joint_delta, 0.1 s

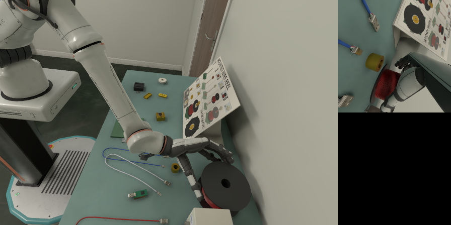R joints 25 51 97 133 50 110, 815 -278 53, 69 -60 -41, 65 76 0, 136, tips 21 -16 175, 30 148 177, 6 149 178, -18 150 172, -40 146 147. Torso joints 534. Base. Camera 610 -549 574, 6 75 -66, 99 2 11

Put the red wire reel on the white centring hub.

R509544431476483533500t500500500m500500500r500500500l500502500 B500500500
